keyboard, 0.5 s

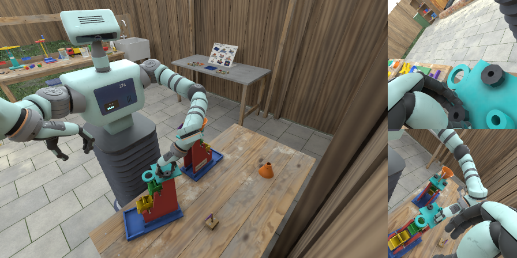R -304 306 332, -8 100 4, 75 3 66, 34, tips 13 16 104, 20 63 105, 6 62 105. L -122 563 478, -1 100 -1, 94 1 35, 21, tips 15 -21 104, 20 -54 106, 5 -55 106. Base. Camera 867, -2 59 81, 100 3 0

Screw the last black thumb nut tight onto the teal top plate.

R> w1 L> w1 e2 z8 thumb 2 13 2 index 0 -8 1 middle 0 -7 2
